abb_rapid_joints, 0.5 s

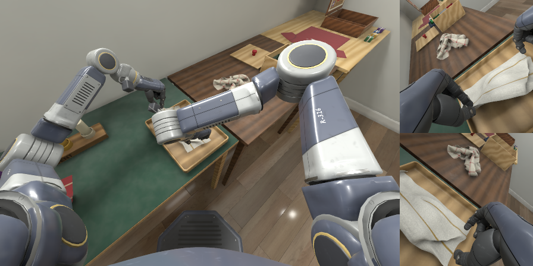R joints -5 99 -108 97 70 -98 146, 424 23 73, 7 8 -99, 74 -68 0, 25, tips 15 19 124, 15 74 125, 6 44 74, -10 40 66, -21 39 60. L joints 44 70 -65 79 87 -79 -27, 547 162 118, -9 -6 -99, -54 84 0, 0, tips 16 -37 125, 17 -50 125, 6 -45 63, -10 -43 56, -22 -42 51. Torso joints 466. Base. Head 0 55. Camera 106 1 556, 57 0 -82, 0 -100 0
T_ROB_R: MoveAbsJ [-4.9,98.5,-108.0,96.6,70.3,-98.4,146.2], vmax, fine, tool0;
T_ROB_R: g_MoveTo 25.4;
T_ROB_R: Set_thumb [14.9,18.6,124.0];
T_ROB_R: Set_index [15.4,74.2,125.3];
T_ROB_R: Set_middle [6.3,43.8,73.9];
T_ROB_R: Set_ring [-10.1,40.1,65.8];
T_ROB_R: Set_little [-21.3,38.9,59.7];
T_ROB_L: MoveAbsJ [43.8,70.3,-64.8,78.9,87.3,-79.1,-27.3], vmax, fine, tool0;
T_ROB_L: g_MoveTo 0.0;
T_ROB_L: Set_thumb [15.7,-36.5,125.3];
T_ROB_L: Set_index [16.9,-49.7,125.1];
T_ROB_L: Set_middle [6.4,-45.3,62.5];
T_ROB_L: Set_ring [-10.0,-43.4,55.5];
T_ROB_L: Set_little [-21.9,-41.8,50.7];
Set_torso [465.6];
Set_base [0.0,0.0,0.0];
Set_head [0.0,55.0];

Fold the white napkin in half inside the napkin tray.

T_ROB_R: MoveAbsJ [-3.9,98.9,-110.0,98.6,67.0,-93.6,142.0], vmax, fine, tool0;
T_ROB_R: g_MoveTo 25.7;
T_ROB_R: Set_thumb [14.8,18.3,124.1];
T_ROB_R: Set_index [15.3,74.4,125.2];
T_ROB_R: Set_middle [6.2,43.9,73.9];
T_ROB_R: Set_ring [-10.1,40.1,65.6];
T_ROB_R: Set_little [-21.0,38.9,59.8];
T_ROB_L: MoveAbsJ [43.8,70.4,-64.7,78.9,87.3,-79.2,-27.1], vmax, fine, tool0;
T_ROB_L: Set_thumb [17.5,-60.8,115.7];
T_ROB_L: Set_index [21.4,-28.6,115.9];
T_ROB_L: Set_middle [6.4,-44.5,63.2];
T_ROB_L: Set_ring [-10.1,-43.7,55.4];
T_ROB_L: Set_little [-21.5,-41.8,50.6];
Set_torso [464.5];
Set_base [-0.1,0.1,0.0];
